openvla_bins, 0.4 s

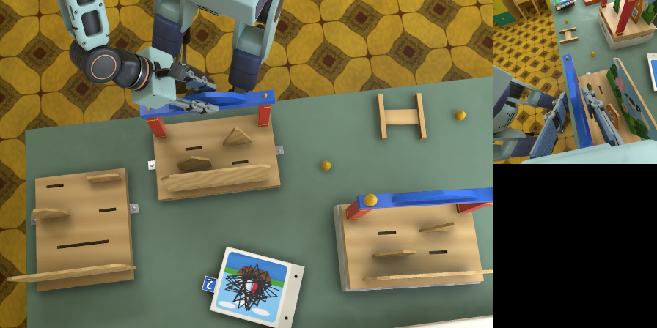R -84 -142 1039, 61 13 78, 12 96 -25, 36. Camera 1194, 0 -25 -97

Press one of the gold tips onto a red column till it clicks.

142 118 93 128 128 126 67
